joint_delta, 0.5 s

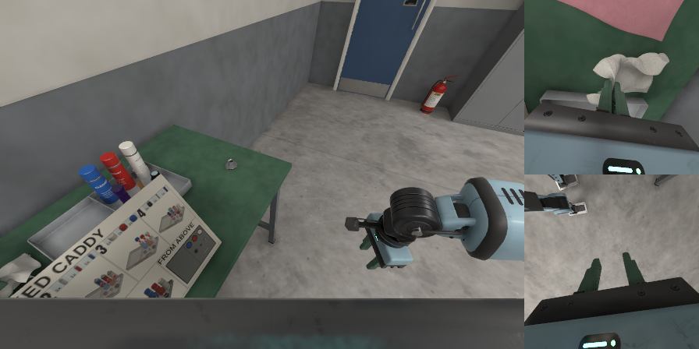R joints 96 64 -113 131 -109 71 -20, 307 -278 121, 1 0 -100, 100 1 1, 39. L joints 71 103 -95 102 78 -55 -20, 241 650 106, 7 16 -98, 42 89 18, 3. Torso joints 513. Base. Head 0 46. Camera 99 0 639, 70 0 -72, 0 -100 0

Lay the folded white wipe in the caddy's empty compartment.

R501500500500500500500500 L463479452541459560582501 B500500500 E500500
